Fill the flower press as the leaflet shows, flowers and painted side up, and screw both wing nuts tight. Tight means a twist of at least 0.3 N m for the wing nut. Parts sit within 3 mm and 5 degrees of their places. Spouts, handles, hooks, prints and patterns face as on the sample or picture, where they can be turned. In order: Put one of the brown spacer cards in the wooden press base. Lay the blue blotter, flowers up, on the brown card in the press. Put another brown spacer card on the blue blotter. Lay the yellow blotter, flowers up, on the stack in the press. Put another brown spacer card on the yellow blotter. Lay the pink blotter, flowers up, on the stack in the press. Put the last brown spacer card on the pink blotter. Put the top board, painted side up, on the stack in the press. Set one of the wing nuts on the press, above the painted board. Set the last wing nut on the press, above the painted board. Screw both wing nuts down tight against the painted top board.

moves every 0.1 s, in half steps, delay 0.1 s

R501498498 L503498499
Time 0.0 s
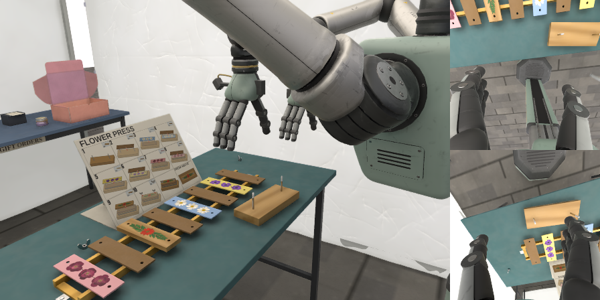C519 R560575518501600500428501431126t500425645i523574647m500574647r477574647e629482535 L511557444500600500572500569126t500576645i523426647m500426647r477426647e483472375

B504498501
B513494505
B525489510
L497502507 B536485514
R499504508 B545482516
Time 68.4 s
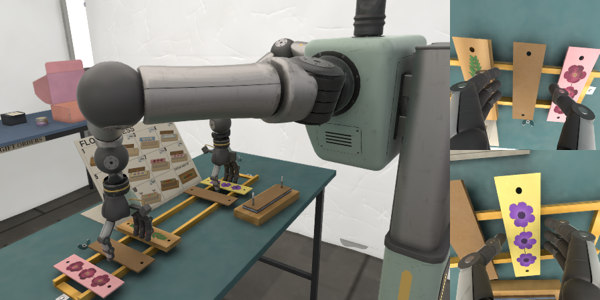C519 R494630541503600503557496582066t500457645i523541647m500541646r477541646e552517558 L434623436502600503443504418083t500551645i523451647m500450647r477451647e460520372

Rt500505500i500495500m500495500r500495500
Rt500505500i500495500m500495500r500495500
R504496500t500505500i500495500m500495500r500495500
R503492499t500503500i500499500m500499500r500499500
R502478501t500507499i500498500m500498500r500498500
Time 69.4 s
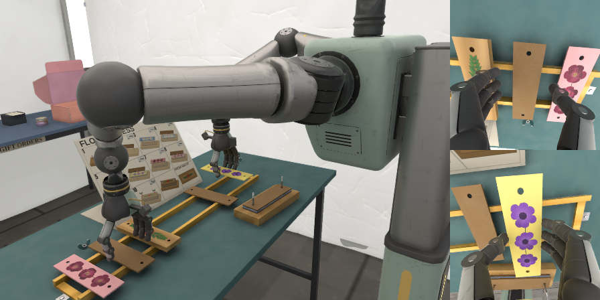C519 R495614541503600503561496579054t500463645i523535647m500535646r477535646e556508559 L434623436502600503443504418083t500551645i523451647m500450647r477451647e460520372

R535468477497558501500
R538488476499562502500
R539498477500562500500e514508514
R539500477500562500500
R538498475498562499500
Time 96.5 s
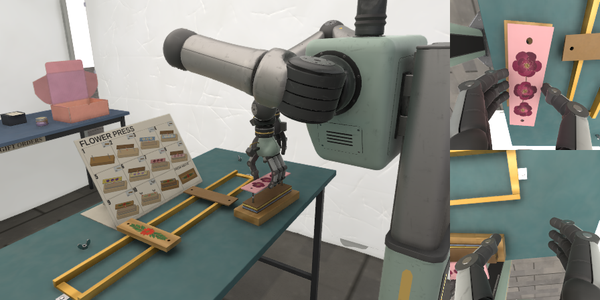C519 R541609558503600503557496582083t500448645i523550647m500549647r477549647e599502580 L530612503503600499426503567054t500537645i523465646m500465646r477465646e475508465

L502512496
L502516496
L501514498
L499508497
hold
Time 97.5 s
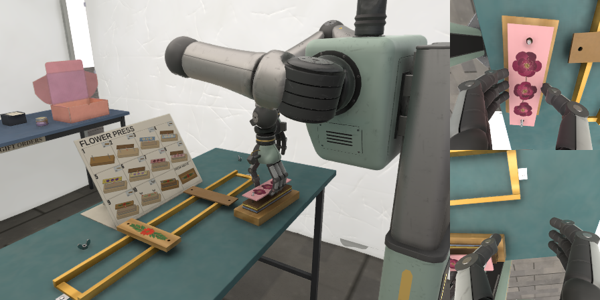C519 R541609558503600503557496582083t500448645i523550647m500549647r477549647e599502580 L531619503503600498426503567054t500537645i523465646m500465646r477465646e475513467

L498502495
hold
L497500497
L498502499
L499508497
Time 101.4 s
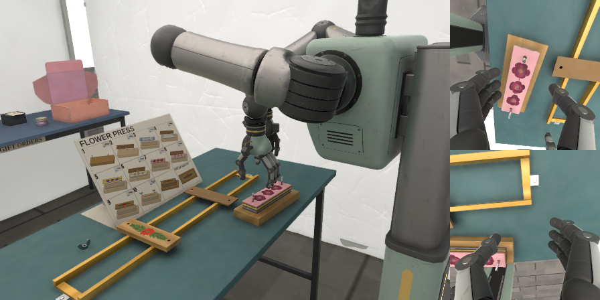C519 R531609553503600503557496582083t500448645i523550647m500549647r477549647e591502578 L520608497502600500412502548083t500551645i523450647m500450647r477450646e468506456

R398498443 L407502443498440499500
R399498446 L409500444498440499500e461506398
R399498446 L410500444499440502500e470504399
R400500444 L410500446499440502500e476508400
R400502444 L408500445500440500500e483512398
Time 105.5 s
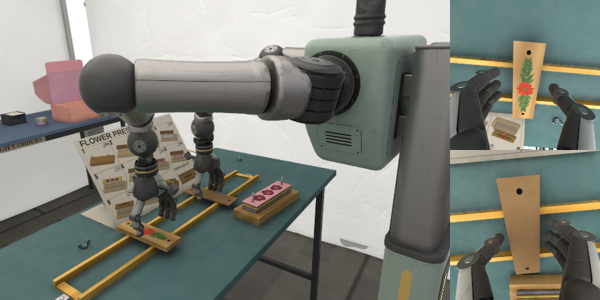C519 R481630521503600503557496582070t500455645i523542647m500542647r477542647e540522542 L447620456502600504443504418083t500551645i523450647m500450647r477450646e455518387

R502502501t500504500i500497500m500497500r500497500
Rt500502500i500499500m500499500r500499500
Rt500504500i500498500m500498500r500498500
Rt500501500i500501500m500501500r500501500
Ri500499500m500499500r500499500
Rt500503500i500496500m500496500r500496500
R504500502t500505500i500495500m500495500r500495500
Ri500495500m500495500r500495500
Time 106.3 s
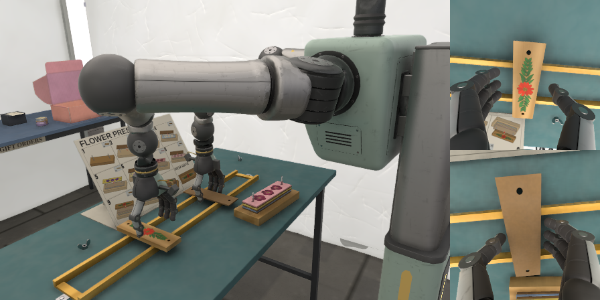C519 R480630521503600503557496582065t500457645i523540647m500540647r477540647e540522542 L447620456502600504443504418083t500551645i523450647m500450647r477450646e455518387

R504498500t500505500i500495500m500495500r500495500
R503496499t500505500i500495500m500495500r500495500
R503494499t500501500i500499500m500499500r500499500
R503482499t500506499i500498499m500498499r500498499
R504466502t500510498i500496499m500497499r500497499
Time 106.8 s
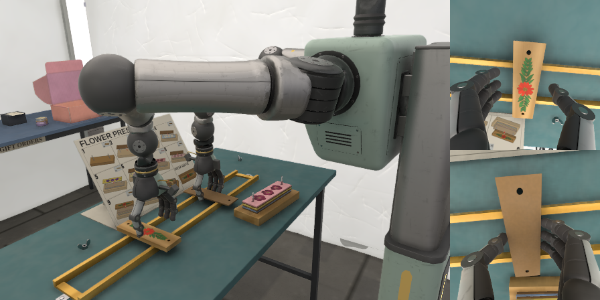C519 R480630521503600503557496582055t500461645i523534647m500534647r477534647e540522542 L447620456502600504443504418083t500551645i523450647m500450647r477450646e455518387

R504436500500502500500t500512498i500495499m500495499r500495499
R509412499500506500500
R522414498500522500500t500512498i500494499m500493499r500494499
R539434499498544499500
R550464499497556501500e532482539
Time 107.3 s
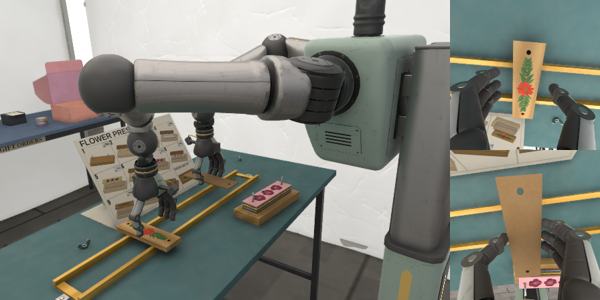C519 R483612521503600503566496575053t500463645i523534647m500534646r477534646e545511548 L447620456502600504443504418083t500551645i523450647m500450647r477450646e455518387

R554486500499562502500e530482534
R555498498500562500500e527492530
R555498497500562500500e525504529
R555498497500562500500e527504530
R555498498498562499500e528490526
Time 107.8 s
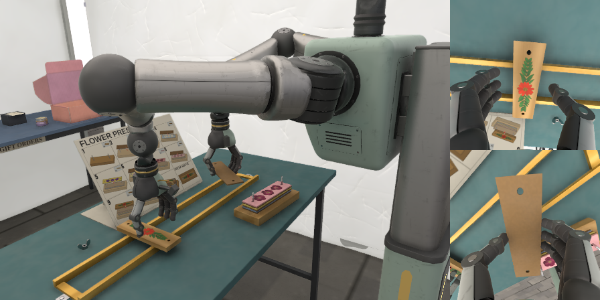C519 R496609521503600502595497532053t500463645i523534646m500534646r477534646e552508556 L447620456502600504443504418083t500551645i523450647m500450647r477450646e455518387

R555498498498562499500
R557498497501562498500
R555500497501562498500e525502523
R553498498500562500500e527488519
R551498497498560499500e527494519
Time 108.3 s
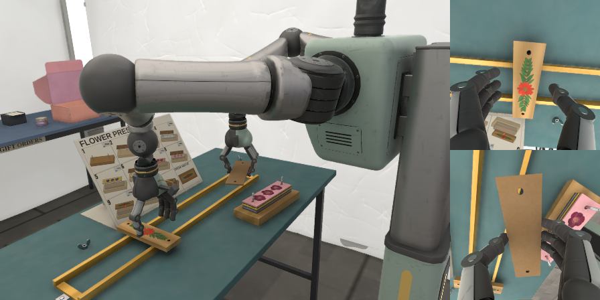C519 R510609520503600500597497475053t500463645i523534646m500534646r477534646e560508563 L447620456502600504443504418083t500551645i523450647m500450647r477450646e455518387

R549500496498554499500e526504521
R550502499500544500500
R552504499501532498500
R546506497501518498500
R536506497
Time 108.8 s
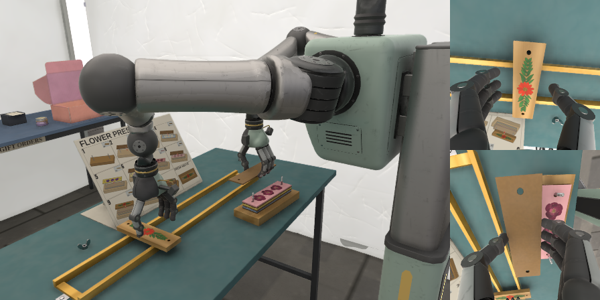C519 R523609520503600499576497435053t500463645i523534646m500534646r477534646e568508569 L447620456502600504443504418083t500551645i523450647m500450647r477450646e455518387

R522504500
hold
hold
hold
R503498499
hold
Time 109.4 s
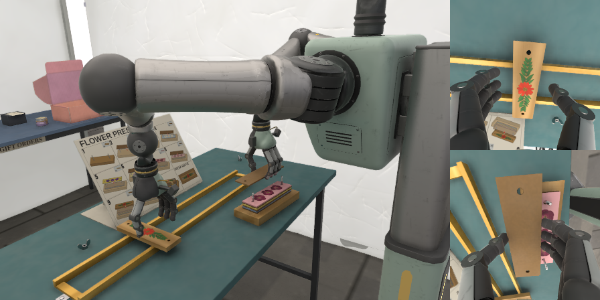C519 R528610519503600499574497433053t500463645i523534646m500534646r477534646e570509570 L447620456502600504443504418083t500551645i523450647m500450647r477450646e455518387

hold
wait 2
R506500490499500502500 L496504505t500495500i500503500m500503500r500503500
R512500477 L487512510t500493500i500505500m500505500r500505500
R517500464 L484522513t500494500m500505500r500505500
R521502454498500499500 L485526511t500497500i500505500m500505500r500505500
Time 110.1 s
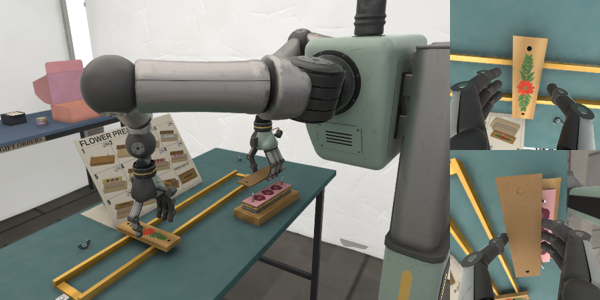C519 R530610515503600499575498433053t500463645i523534646m500534646r477534646e568509569 L445623458502600504443504418075t500546645i523454647m500454646r477454646e454519390

R520504456 L491526507499500502500i500504500m500504500r500504500
R518504466 L497524501
R513504479 L502516501t500498500i500502500m500502500
R507504488 L504508502t500499500m500502500r500502500
R504508495 L504502502t500496500i500504500m500504500r500504500
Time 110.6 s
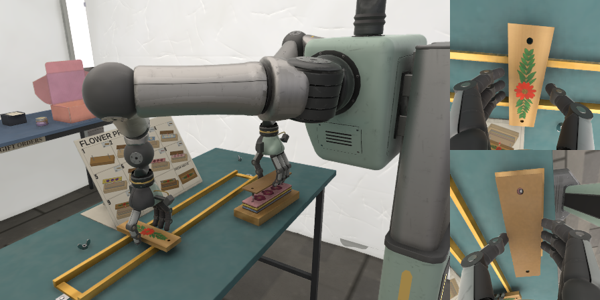C519 R533612507503600499575497433053t500463645i523534646m500534646r477534646e564511567 L443629459501600503443503418069t500545645i523458647m500458646r477458646e453521393

R504514500 Lt500498500i500501500m500501500r500501500
R504516500 Lm500499500
R503514499499500502500 Li500499500
R502508501 Lm500499500r500499500
hold
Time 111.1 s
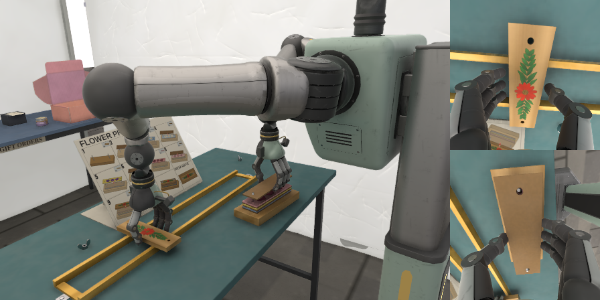C519 R533615507502600498575497433053t500463645i523534646m500534646r477534646e563514567 L443629459501600503443503418067t500543645i523459647m500459646r477459646e453522393

hold
hold
R504512502
R504524502
R504518500
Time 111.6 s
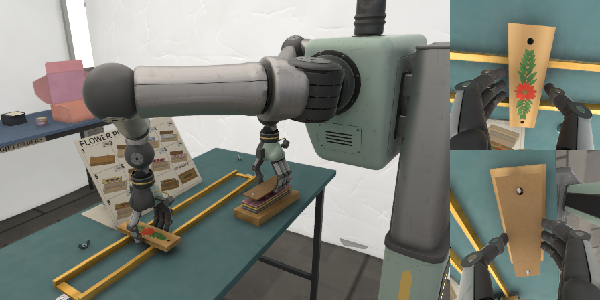C519 R533618507502600498575497433053t500463645i523534646m500534646r477534646e563516567 L443629459501600503443503418067t500543645i523459647m500459646r477459646e453522393

R503506497
R502502496
hold
R502500501
R502502501
R502508501
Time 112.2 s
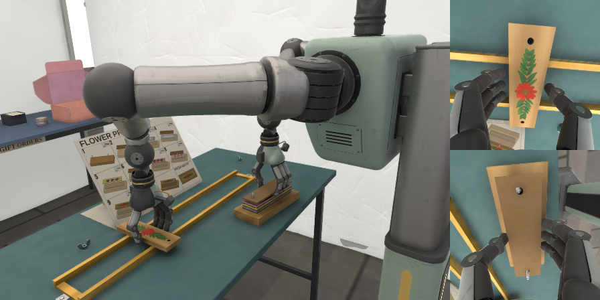C519 R533620507502600498575497433053t500463645i523534646m500534646r477534646e562517567 L443629459501600503443503418067t500543645i523459647m500459646r477459646e453522393

R504512500
R504510500
Re497494497
hold
hold
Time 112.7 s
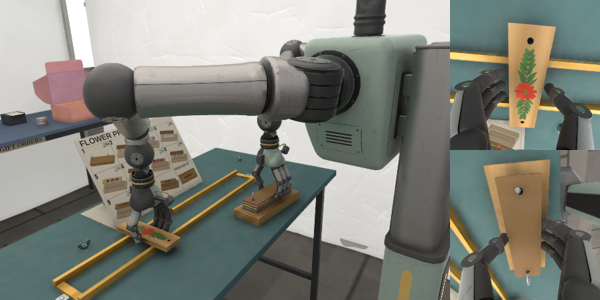C519 R533622507502600498575497433053t500463645i523534646m500534646r477534646e562518566 L443629459501600503443503418067t500543645i523459647m500459646r477459646e453522393

R503500499t500509499i500496500m500495500r500495500 Lt500498500i500502500m500502500r500502500
Rt500503500i500499500m500498500r500498500 L502500501t500495500i500505500m500505500r500505500
Rt500499500i500501500m500501500r500501500 L502498501t500492500
Lt500495500i500505500m500505500r500505500
Rt500499500i500501500m500501500r500501500 L503494499t500495500i500505500m500505500r500505500
Ri500501500m500501500r500501500 L503492499t500499500i500505500m500505500r500505500
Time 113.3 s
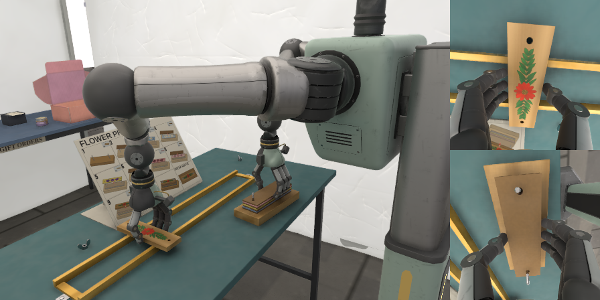C519 R533622507502600498575497434056t500461645i523535647m500535646r477535646e562517566 L443629459501600503443503418057t500538645i523464647m500464647r477464647e453522393

R502494501t500497500i500503500m500503500r500503500 L504478502t500497500i500501500m500501500r500501500
R502484501t500493500i500507500m500507500r500507500 L504458502t500492499i500501500m500501500r500501500
R504462502 L506428502500502500500t500488497i500503499m500503499r500503499
R503444508t500496500i500505500m500505500 L514408508500508500500t500488497i500505499m500504499r500504499e506456491
R495440539500504500500 L541414525500526500500t500488498i500507499m500507499r500507499
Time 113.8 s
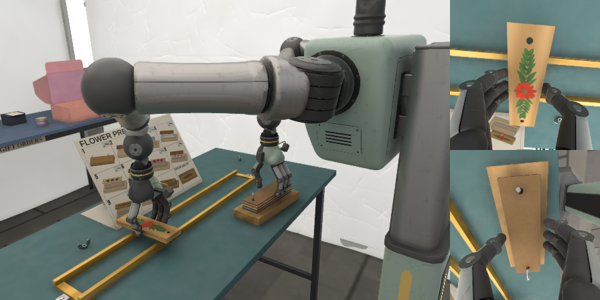C519 R533616507502600498575497434068t500456645i523541647m500541647r477541646e564512567 L444618460501600504442504419054t500536645i523464647m500464647r477465647e454516390

R489450575500510500500 L569438543498546499500
R485474602500512500500 L583466555498558499500
R481494615502514501500 L588488559500560500500
R481500617502516501500 L589500558500562500500e496484574
R479500615502514501500 L590500556500562500500
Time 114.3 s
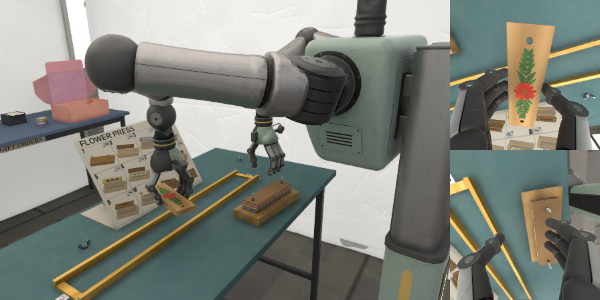C519 R529608530502600498567497426069t500455645i523543647m500543647r477542646e581508576 L463607472502600502412503453054t500536645i523465647m500465647r477465646e453509404

R481500615502514501500 L591496556500562500500
R483500616504514502500e532500513 L591498556500562500500
R483502616504514502500e517496505 L591498558500562500500
R481500617504516502500 L591498558500562500500
R481500617502516501500 L590498556501562498500
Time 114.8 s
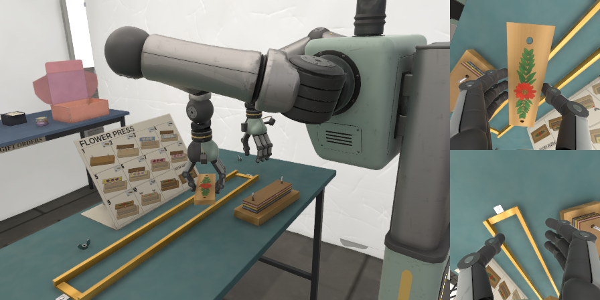C519 R524608559501600499558498419069t500455645i523543647m500543647r477542646e588508579 L485607486502600500400502505054t500536645i523465647m500465647r477465646e455507424

R481500615502514501500 L588498555501562498500e535490596
R480500613502514501500 L584498553500558500500e540490594
R481500615504514500500 L579498549500554500500e543492586
R482504614504514500500 L570502541501540498500e539500570
R480508613504514502500 L557504534503526499500
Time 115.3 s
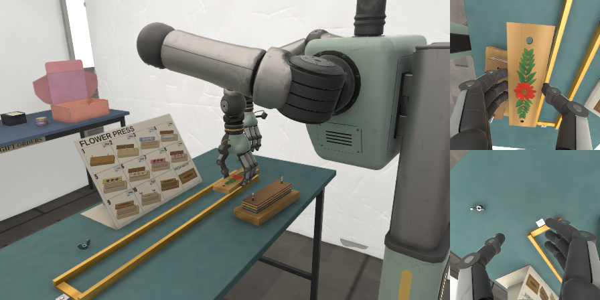C519 R518609591501600499546499411070t500455645i523543647m500543647r477542646e586510579 L508607500502600498418503557054t500536645i523465647m500465647r477465646e465504449

R483522601502512501500 L540506523
R484536586503510499500 L526506515500504500500
R487544564 L513504505
R491546544504502502500
R498536525e457562472
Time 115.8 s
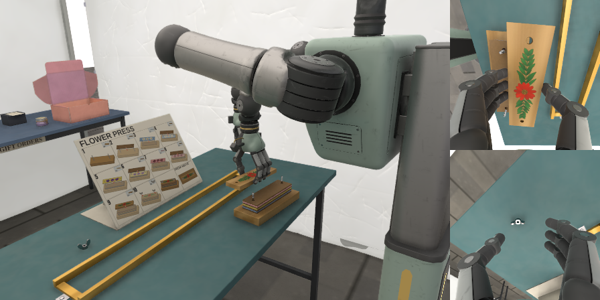C519 R513618617501600499537499407070t500455645i523543647m500543647r477542646e567524571 L518609507502600498426503567054t500536645i523465647m500465647r477465646e471506460

R501524513e466548478
R501512503
hold
hold
hold
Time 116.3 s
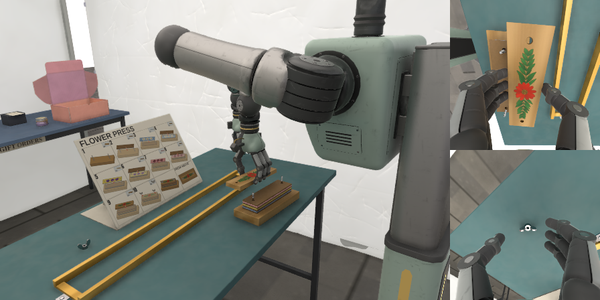C519 R512623621500600500537500407070t500455645i523543647m500543647r477542646e564530568 L518609507502600498426503567054t500536645i523465647m500465647r477465646e471506460

hold
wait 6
R504496491 L500498496
L498498495
R504496491
hold
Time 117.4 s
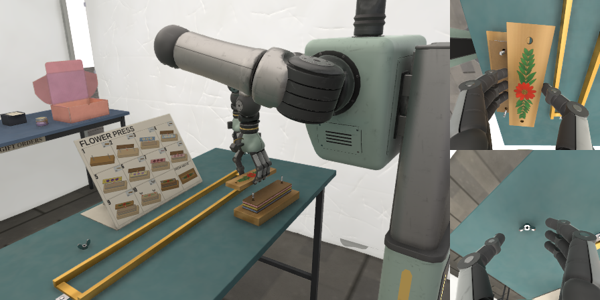C519 R512623620500600500537500407070t500455645i523543647m500543647r477542646e565529569 L518609507502600498426503567054t500536645i523465647m500465647r477465646e471506459

hold
hold
L511498494
L523498490503500499500
L540500486
L547502485
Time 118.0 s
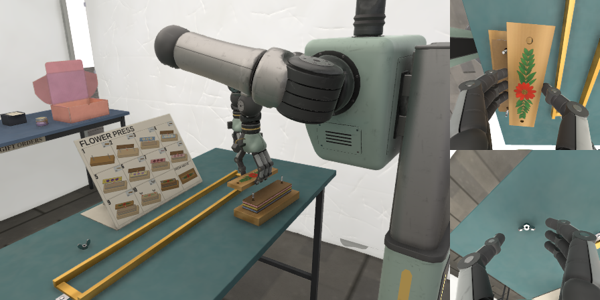C519 R512623620500600500537500407070t500455645i523543647m500543647r477542646e565529569 L520609506503600499426503567054t500536645i523465647m500465647r477465646e471506460

L545502486501500498500
L537502489
L523502492501500498500
L511504494
L504508495
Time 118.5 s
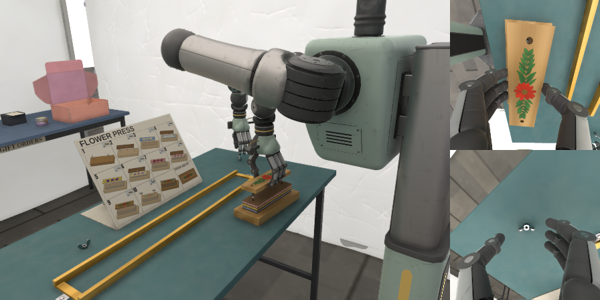C519 R512623620500600500537500407070t500455645i523543647m500543647r477542646e565529569 L530610503504600500426503567054t500536645i523465647m500465647r477465646e474508464

L502512496
L501514498
L501514498
hold
hold
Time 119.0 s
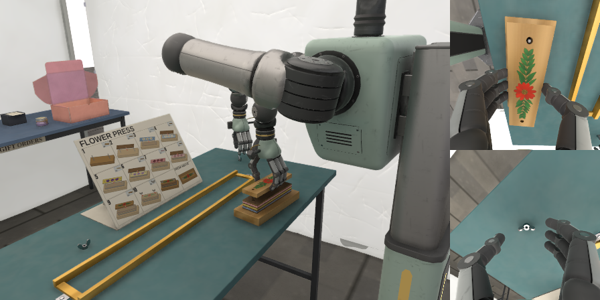C519 R512623620500600500537500407070t500455645i523543647m500543647r477542646e565529569 L531614503504600499426503567054t500536645i523465647m500465647r477465646e474511465

L500498496
hold
hold
L501498498
L501506498
L503518499
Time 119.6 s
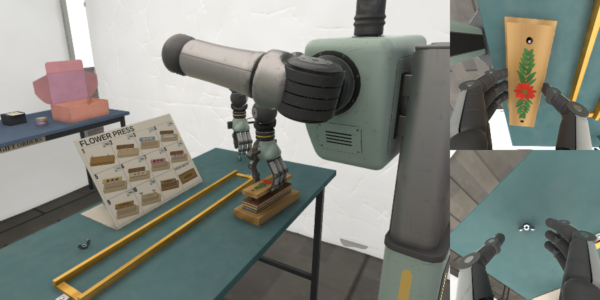C519 R512623620500600500537500407070t500455645i523543647m500543647r477542646e565529569 L531614503504600500426503567054t500536645i523465647m500465647r477465646e474511465

L503520499e500510504
L502512496e501504503
L500502496502500501500
L498500495
L497500497
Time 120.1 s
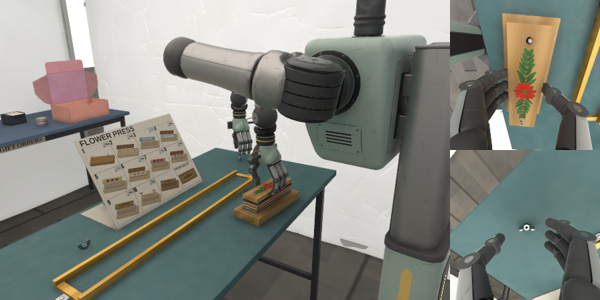C519 R512623620500600500537500407070t500455645i523543647m500543647r477542646e565529569 L531618503504600500426503567054t500536645i523465647m500465647r477465646e474512466

hold
L501502498
L501504498
hold
L502500496
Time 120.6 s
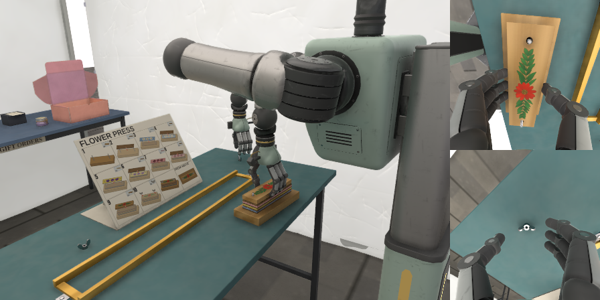C519 R512623620500600500537500407070t500455645i523543647m500543647r477542646e565529569 L531618503504600500426503567054t500536645i523465647m500465647r477465646e474513466

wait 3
Lt500494500i500503500m500503500r500503500
L501500498t500501500i500501500m500501500r500501500
Li500499500m500499500r500499500
Li500499500
Lt500500499i500498500m500498500r500498500
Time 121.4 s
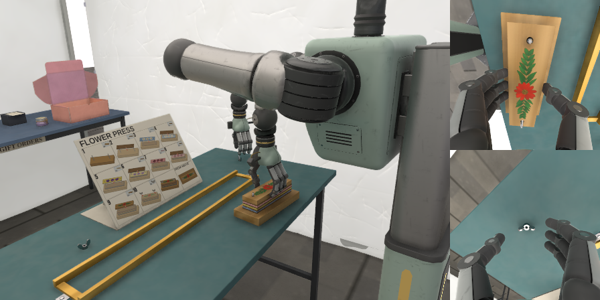C519 R512623620500600500537500407070t500455645i523543647m500543647r477542646e565529569 L531619503504600500426503567057t500538645i523464647m500464647r477464647e474513466

Lt500501500
Lt500505500i500495500m500495500r500495500
Lt500507500i500494500m500494500r500494500
Lt500506500
Lt500503500
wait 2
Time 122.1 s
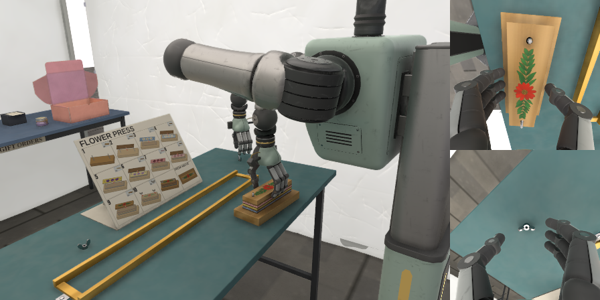C519 R512623620500600500537500407070t500455645i523543647m500543647r477542646e565529569 L531619503504600500426503567069t500544645i523458647m500458647r477458647e474513466

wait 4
L500494496
L500488496
L499474497
L501452498
L480440490500508500500
L444442477500520500500
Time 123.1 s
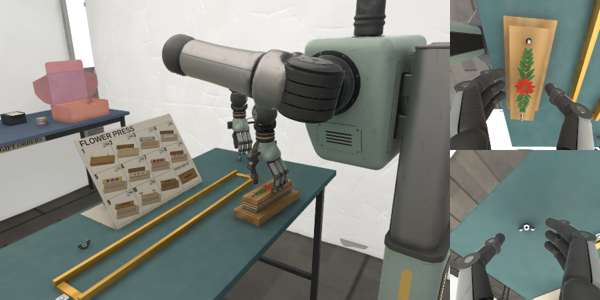C519 R512623620500600500537500407070t500455645i523543647m500543647r477542646e565529569 L531613503504600500426503567069t500544645i523458647m500458647r477458647e474510465

L413458465500528500500
L394480457500536500500e455474413
L386496456499538502500e458482412
L388500457499538502500e464490414
L388500457499540502500e470492414
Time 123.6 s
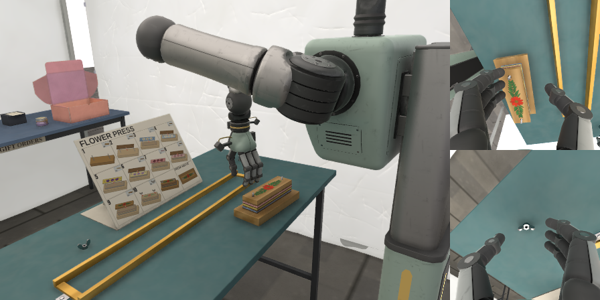C519 R512623620500600500537500407070t500455645i523543647m500543647r477542646e565529569 L508604495503600500446502584069t500544645i523458647m500458647r477458647e463501444

L388500457499540502500
L389500455499540502500
L387500454499540502500
L386500456501540503500
L390498458501540503500e495496444
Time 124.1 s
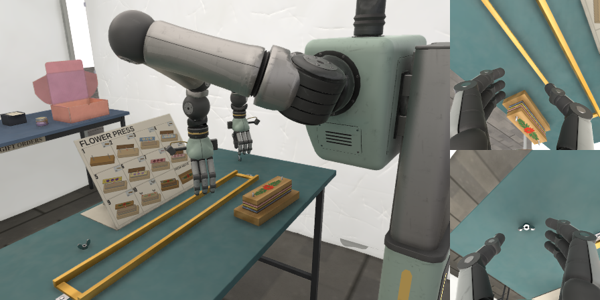C519 R512623620500600500537500407070t500455645i523543647m500543647r477542646e565529569 L477605483502600499481502598069t500544645i523458647m500458647r477458647e457500421

L388498457501540503500e496502451
L390498458502540501500e494520457
L391500456500540500500e495518464
L388500457501540503500e495520474
L387498459501540503500e495522481
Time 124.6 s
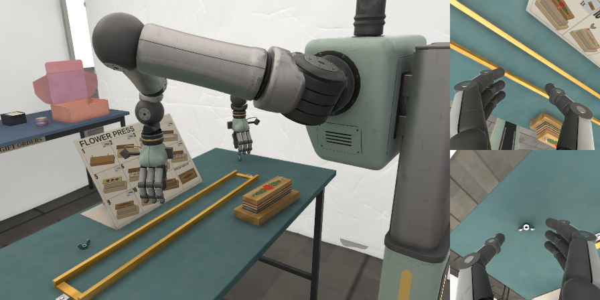C519 R512623620500600500537500407070t500455645i523543647m500543647r477542646e565529569 L442605471501600500521500598069t500544645i523458647m500458647r477458647e455503404

L390500458501540503500
L392502458501540503500e494520509
R505498498 L392508458500538500500e493526517
L399524461500534500500
L412544467501526503500
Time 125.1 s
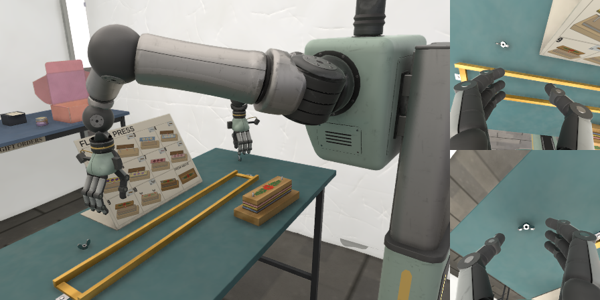C519 R512623620500600500537500407070t500455645i523543647m500543647r477542646e565529569 L412607460501600501554499584069t500544645i523458647m500458647r477458647e453509405

L433556475501516503500
L457558483501508503500
L476550490
L489534495
L495520496499500502500
